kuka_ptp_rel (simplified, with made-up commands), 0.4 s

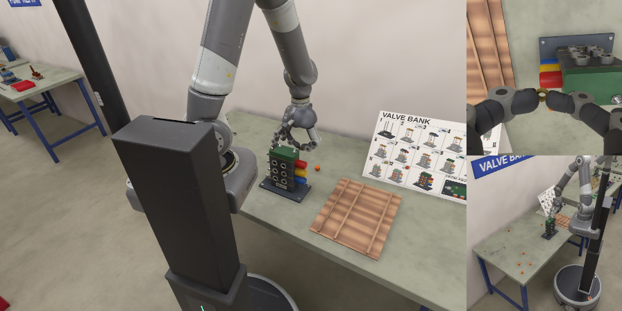R joints 54 16 27 137 -25 35 -92, 376 -172 260, 0 -1 -100, 33 94 -1, 6, tips 0 -18 158, 30 95 176, 0 12 160, -30 96 176. Torso joints 937. Base. Camera -457 -360 860, 71 40 -59, 41 -90 -12

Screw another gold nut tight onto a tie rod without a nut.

PTP_REL {A1 -7.96, A2 4.26, A3 7.98, A4 -4.32, A5 -8.16, A6 3.68, A7 -6.95}
GRIP(0.0)
